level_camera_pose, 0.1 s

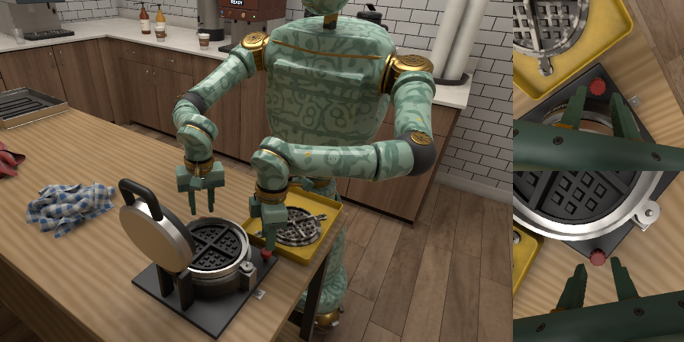R -119 525 650, 0 100 0, -96 0 -30, 33. L 47 524 545, 1 100 -1, 17 -1 -99, 33. Base. Camera 604, 2 53 85, 100 -4 0
R470631412500600500404500470033 L512631386501600499517499401033 B500500500

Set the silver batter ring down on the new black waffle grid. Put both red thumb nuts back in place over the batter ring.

R470633413500600500404500471037 L512633386501600499516499401038
